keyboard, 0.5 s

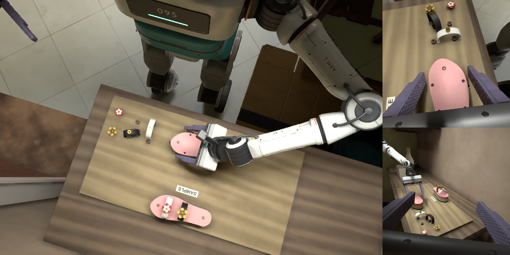R -469 735 313, 65 17 -74, -76 10 -65, 128. L -30 991 113, -58 80 18, 30 0 96, 87. Base. Camera 1072, -1 99 16, 100 1 0

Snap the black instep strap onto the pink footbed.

L> a14 r17 w2 q8 x22
